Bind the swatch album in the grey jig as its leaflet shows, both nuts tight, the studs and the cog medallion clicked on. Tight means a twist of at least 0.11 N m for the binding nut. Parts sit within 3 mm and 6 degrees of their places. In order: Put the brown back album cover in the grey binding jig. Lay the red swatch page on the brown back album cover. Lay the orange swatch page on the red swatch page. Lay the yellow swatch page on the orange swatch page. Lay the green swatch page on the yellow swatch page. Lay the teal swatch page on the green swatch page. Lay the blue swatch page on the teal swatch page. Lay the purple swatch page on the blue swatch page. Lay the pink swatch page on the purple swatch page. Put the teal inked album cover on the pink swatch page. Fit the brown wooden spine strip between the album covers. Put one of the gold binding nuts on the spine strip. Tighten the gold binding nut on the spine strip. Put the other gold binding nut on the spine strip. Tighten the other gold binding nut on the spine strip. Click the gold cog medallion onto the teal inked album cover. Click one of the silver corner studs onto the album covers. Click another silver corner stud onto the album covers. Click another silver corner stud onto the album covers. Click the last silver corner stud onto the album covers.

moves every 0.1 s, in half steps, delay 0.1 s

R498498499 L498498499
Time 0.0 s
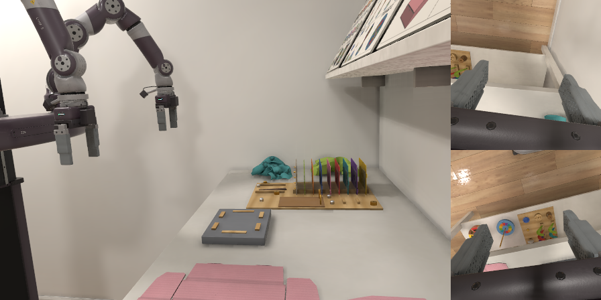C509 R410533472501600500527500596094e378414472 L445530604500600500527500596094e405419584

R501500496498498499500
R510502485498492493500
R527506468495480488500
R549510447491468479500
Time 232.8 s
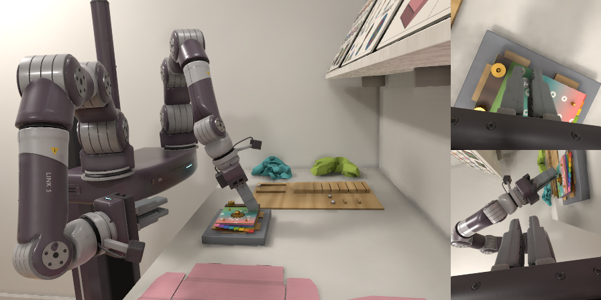C509 R468550420559500581500600500012e431489403 L516574477543590503505500400012e477464513

L499500502500500500509
hold
hold
hold
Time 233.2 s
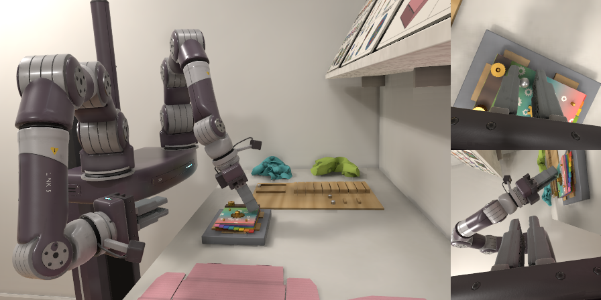C509 R468550420559500581500600500012e431489403 L515574477542590503505501400021e477464512

hold
L503476505
L512456510
L548468527
L586494544
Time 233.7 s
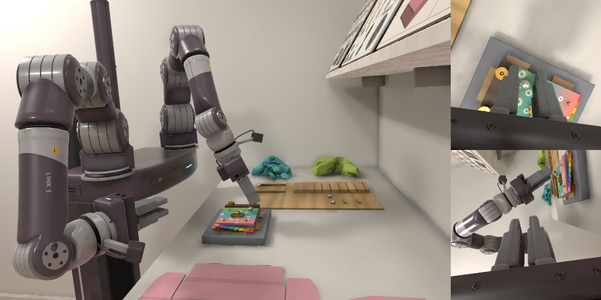C509 R468550420559500581500600500012e431489403 L518568478543590502505500400021e477461515

L605508552
L608510554500502500518
L610508556
L609508557
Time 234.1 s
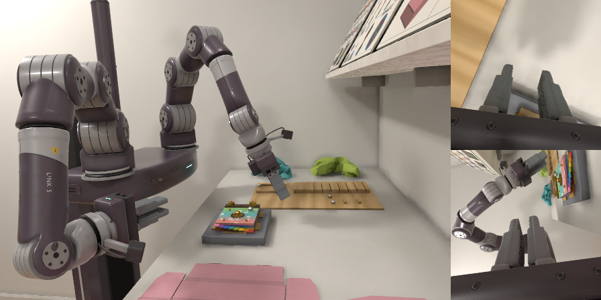C509 R468550420559500581500600500012e431489403 L543570491542591502504500400039e492462522

L609508557
L610510556
L611510554
L604508551
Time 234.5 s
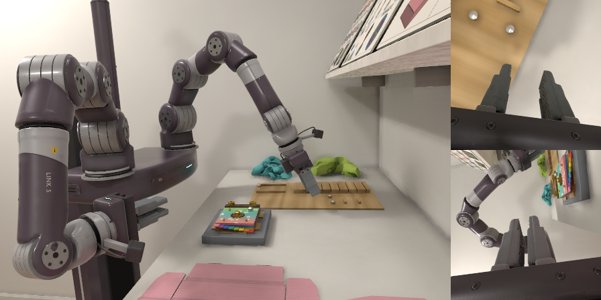C509 R468550420559500581500600500012e431489403 L564573501541591502504500400039e503465526

L582512543
L552516528
L527510515
hold
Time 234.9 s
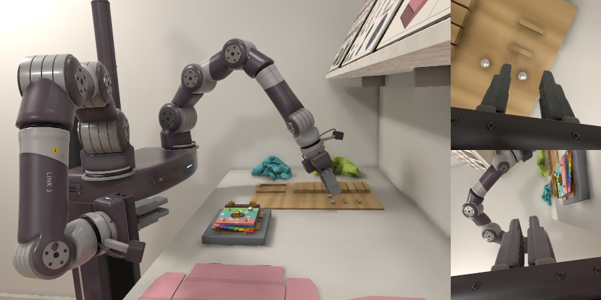C509 R468550420559500581500600500012e431489403 L579576509542591502504501400039e514471530

L502498501498500499500
hold
hold
L499516504500500500484
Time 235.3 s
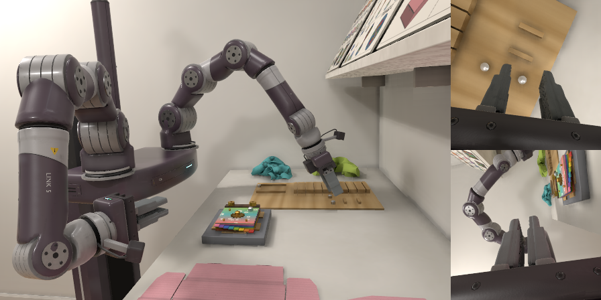C509 R468550420559500581500600500012e431489403 L580576509542591502504500400039e515471530

L499530504
L499532504
L500526503
L497516503
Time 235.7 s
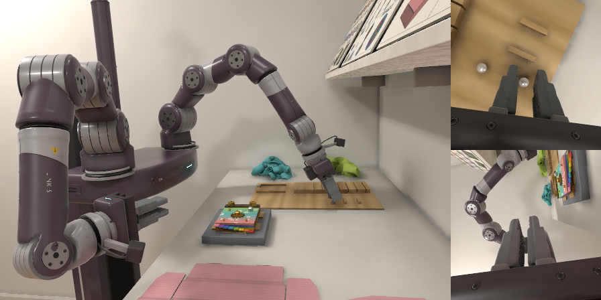C509 R468550420559500581500600500012e431489403 L580582509542591502504500400023e516475530

L499506502
hold
hold
L499498502500500500477
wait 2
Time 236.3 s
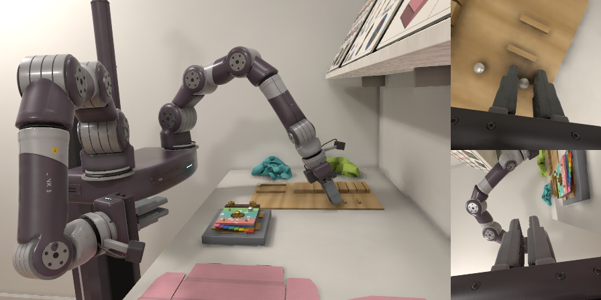C509 R468550420559500581500600500012e431489403 L580583509542591502504500400023e517476529

L499500504
hold
hold
L499498502
hold
